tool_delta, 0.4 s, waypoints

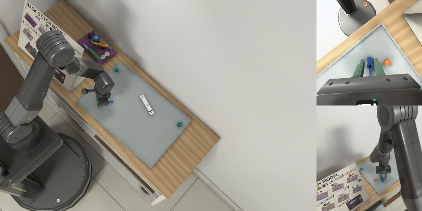R -150 1486 606, -18 98 -5, -29 0 96, 28. Base. Camera 2376, 10 92 37, 99 -11 0

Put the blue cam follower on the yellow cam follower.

R499501510 B500500500
